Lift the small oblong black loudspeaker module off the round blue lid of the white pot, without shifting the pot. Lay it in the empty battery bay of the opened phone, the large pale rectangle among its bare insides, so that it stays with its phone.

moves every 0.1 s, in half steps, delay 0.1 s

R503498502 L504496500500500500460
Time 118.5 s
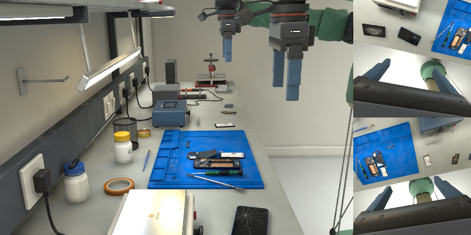C517 R545541551500600500506500600110e572500674 L554540414500600500507500600110e668501361

L495500504501500503460
L481506510500500504460
R501496503 L462514515500500509477
L444520519499500513500
L426526525502502517500
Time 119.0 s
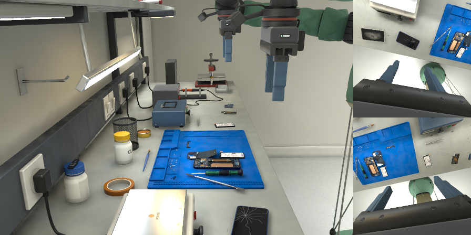C517 R545540551500600500506500600110e572500674 L548542416496600500507500600066e666494363

L410530530503502520500
L403534530502502522500
L400534531502500524500
L400534531502500524500
L399532533502500524500
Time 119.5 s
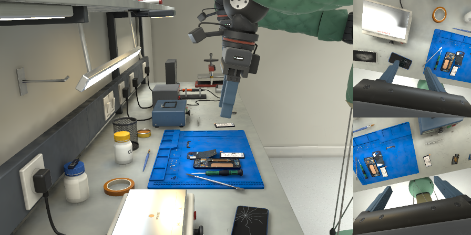C517 R545541551500600500506500600110e572500674 L523551423479598501507500600066e652479370

L400532531503502523500
L397532532502502524500
L399532528502500524500
L401532529502500524500
L401532529503502523500
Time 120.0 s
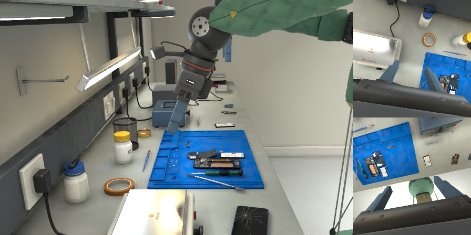C517 R545541551500600500506500600110e572500674 L496561430461592503508500600066e632472380

L398530530501502523500
L398530527501500523500
L399530528502500524500
L399532526502500524500
L399530526502502524500
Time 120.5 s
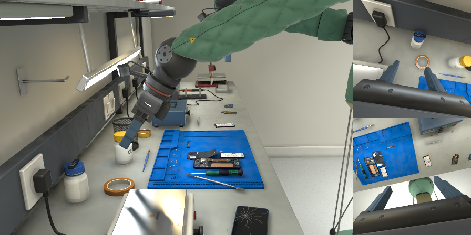C517 R545541551500600500506500600110e572500674 L470571437444583505509500600066e612472391

L405528522502502522500
L414524518503500520500
L425518515502500517500
L441514511502500513500
L463506505500500509500
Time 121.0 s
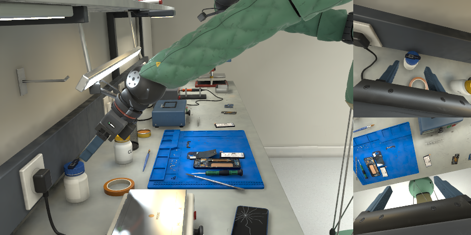C517 R545541551500600500506500600110e572499674 L447579442432573507511500599066e594478403

L480500503
L493498501
L500496500
hold
hold
L503496504
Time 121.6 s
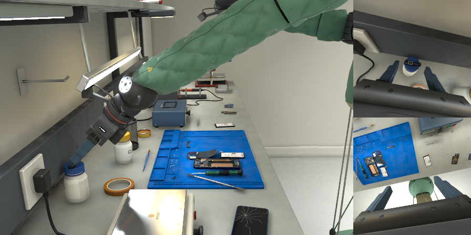C517 R545540551500600500506500600110e572499674 L442580442430571507511500599066e590480406

L494498506
L487500507
L480504507502498501500
L477508508
L485512506499498502500
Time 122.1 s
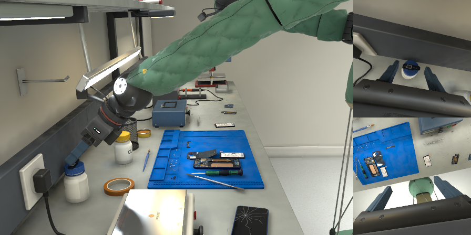C517 R545540551500600500506500600110e572499674 L438581443430571507510499600066e587482408

L495512504
L503510504
L505506503
hold
hold
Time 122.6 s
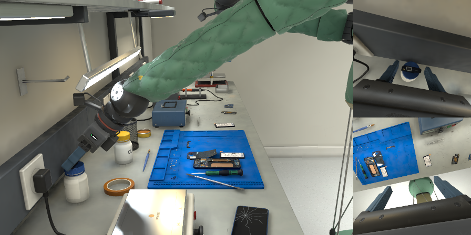C517 R545540551500600500506500600110e572499674 L437584443429570507510500600066e585483411

hold
L503496502500498500481
hold
L505496503500500500500
L505496503
hold
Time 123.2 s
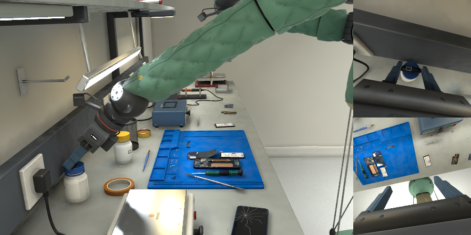C517 R545540551500600500506500600110e572499674 L437584443429571507509500600051e584483411

L503496502500500500495
hold
hold
hold
L511486504
L521476503
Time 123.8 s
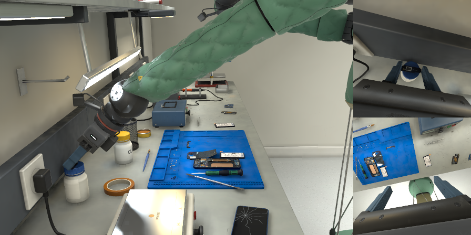C517 R545540551500600500506500600110e572499674 L436584443430571507509500600051e584484411

L539472504499508502500
L561478506500516500500
L585486508500526500500
L602492518500536500500
L608500528500544500500
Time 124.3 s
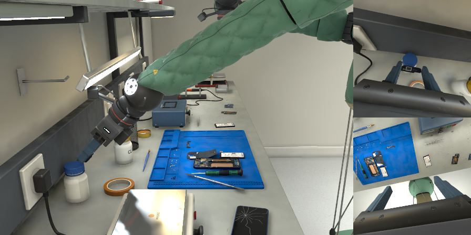C517 R545540551500600500506500600110e572499674 L448580444430570514519500598051e594481401

R502498501 L606502536500548500500
L606506543500552500500e563582428
L609506547500554500500e551568446
R503496504 L609506554500556500500e539548462
L607506558500556500500e532538472
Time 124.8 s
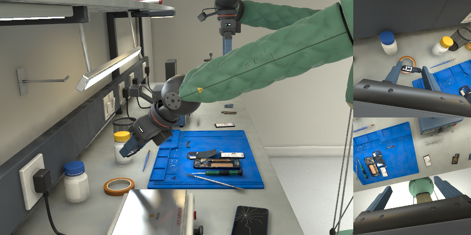C517 R545541551500600500506500600110e572500674 L474582453442571540557501582051e614494382

L606508560501554498500e521524482
L607512558501554498500e509516491
R502498501 L608512561501556498500e502510497
L605514559500556500500e495508502
L606516560500556500500
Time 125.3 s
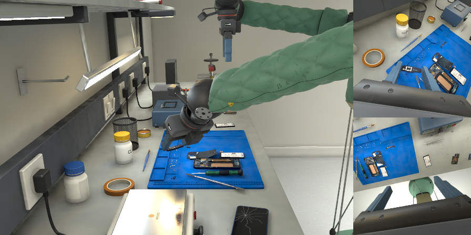C517 R545540551500600500506500600110e572500674 L501585467467571562588501547051e623498376

L603516558500554500500e485514506
L596516554501550498500e478502511
L586516548501544498500e474498513
L572518540501534498500
L553518528498526499500
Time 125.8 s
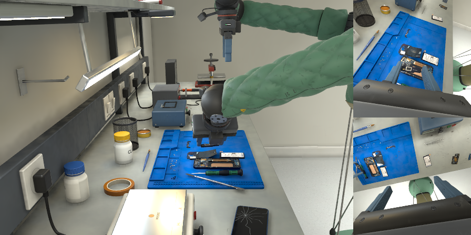C517 R545540551500600500506500600110e572500674 L525590481497570571600501503051e622499376

L534514517500516500500
L516508509500508500500
hold
L503498502
hold
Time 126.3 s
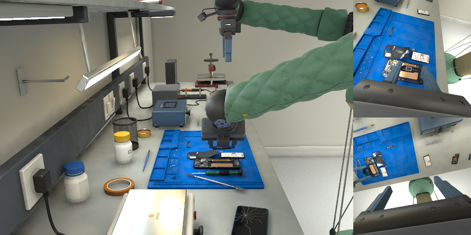C517 R545540551500600500506500600110e572500674 L532594485507570571600500490051e620500376

hold
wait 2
L502494501
L503492502
hold
hold
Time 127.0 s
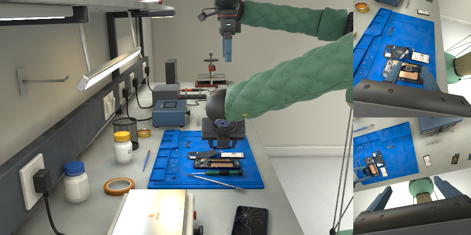C517 R545541551500600500506500600110e572500674 L533593485506570571600500491051e621500376

hold
L500508500
L501520498
L499530497498502499500e470498517
L499532497e464486523
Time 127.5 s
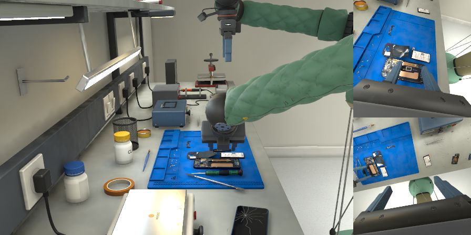C517 R545540551500600500506500600110e572500674 L533596485507570571600500490051e620501377

L500532500e465494522
L502528501
L503522499
L502516501
L502510501
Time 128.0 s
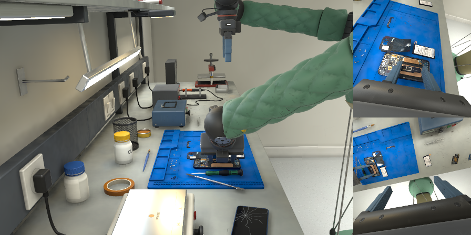C517 R545540551500600500506500600110e572500674 L532604484507571570599500490051e616500379

L502504501
hold
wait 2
L503496502500500500510
L502496501500500500503
hold
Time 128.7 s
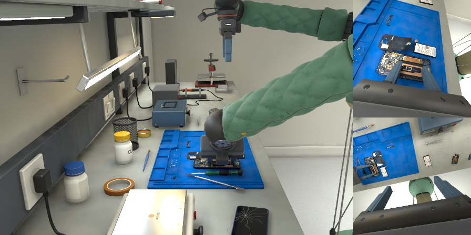C517 R545540551500600500506500600110e572500674 L532606484507571570599500490051e615501379

hold
L503494502
L503486502
L503468502
L502448501
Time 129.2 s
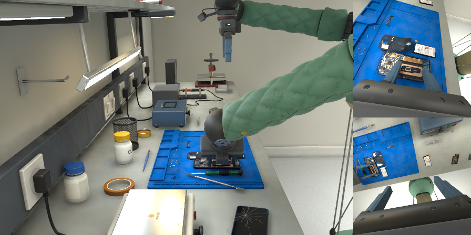C517 R545541551500600500506500600110e572500674 L532605484507571570599500490054e615501379

L500426491
L499412474
L498414455e533482486
L496432441
L495452440
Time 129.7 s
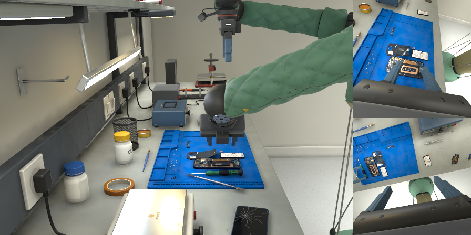C517 R545540551500600500506500600110e572500674 L532588479507571570599500490054e624496376

L495470451
L498482471
hold
hold
L503496502
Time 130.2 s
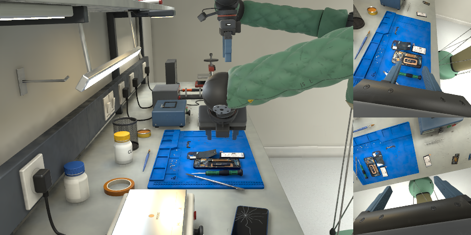C517 R545541551500600500506500600110e572500674 L530581469507571570599500490054e631497372

hold
hold
hold
hold
hold
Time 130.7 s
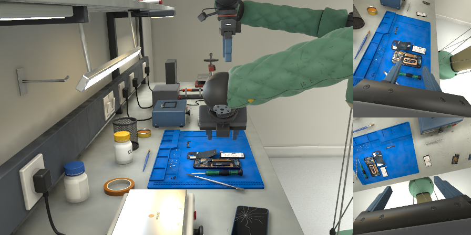C517 R545540551500600500506500600110e572500674 L531581468507571570599500490054e631497372

L502496501
hold
hold
hold
hold
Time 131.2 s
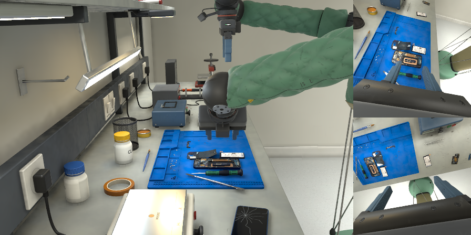C517 R545540551500600500506500600110e572500674 L530581468507571570599500490054e631497372

done
